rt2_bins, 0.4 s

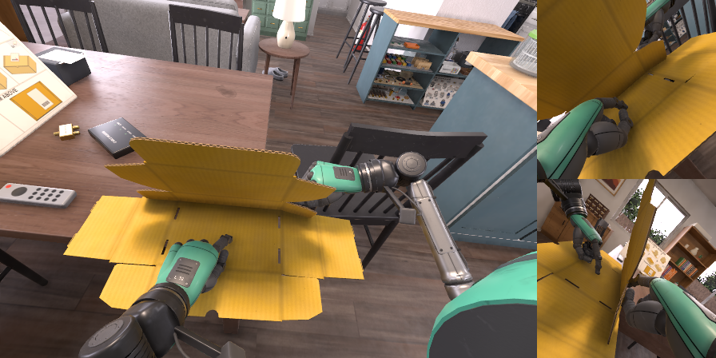R 431 -279 781, 22 42 -88, 41 78 48, 0, tips 32 78 95, 30 113 120, 6 40 64, -10 38 59, -22 37 55. L 384 -70 738, 27 -22 -94, -75 57 -34, 0, tips 33 -78 95, 29 -109 121, 5 -40 64, -10 -38 58, -22 -38 54. Base. Head -26 33. Camera 185 -39 1190, 59 -37 -71, -43 -90 11

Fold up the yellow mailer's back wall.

0 123 129 126 115 135 133 255 128 128 128 128 127 129 128 128 128 128 128 128 128 128 128 128 128 127 128 128 128 255 128 128 128 128 128 128 128 128 128 128 128 128 128 128 128 128 128 128 128 128
